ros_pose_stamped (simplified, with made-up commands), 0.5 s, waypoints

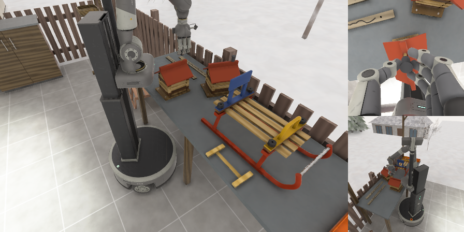R 351 219 304, 0 1 -100, 26 -97 -1, 18, tips 0 -21 176, 30 12 177, 0 20 179, -30 14 177. Base. Camera 282 -1000 867, 0 72 -69, 100 -2 -2
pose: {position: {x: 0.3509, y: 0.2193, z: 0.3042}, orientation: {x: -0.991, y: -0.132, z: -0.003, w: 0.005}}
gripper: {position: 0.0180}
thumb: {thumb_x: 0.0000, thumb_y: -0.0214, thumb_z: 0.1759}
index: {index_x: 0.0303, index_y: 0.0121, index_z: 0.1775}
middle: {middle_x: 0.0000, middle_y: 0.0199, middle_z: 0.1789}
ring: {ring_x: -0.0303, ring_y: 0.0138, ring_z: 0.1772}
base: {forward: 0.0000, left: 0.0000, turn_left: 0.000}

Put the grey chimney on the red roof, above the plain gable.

pose: {position: {x: 0.3495, y: 0.2195, z: 0.3044}, orientation: {x: -0.991, y: -0.131, z: -0.001, w: 0.007}}
gripper: {position: 0.0032}
thumb: {thumb_x: 0.0000, thumb_y: -0.0151, thumb_z: 0.1743}
index: {index_x: 0.0303, index_y: 0.0117, index_z: 0.1766}
middle: {middle_x: 0.0000, middle_y: 0.0101, middle_z: 0.1760}
ring: {ring_x: -0.0303, ring_y: 0.0133, ring_z: 0.1767}
base: {forward: -0.0002, left: 0.0000, turn_left: -0.001}
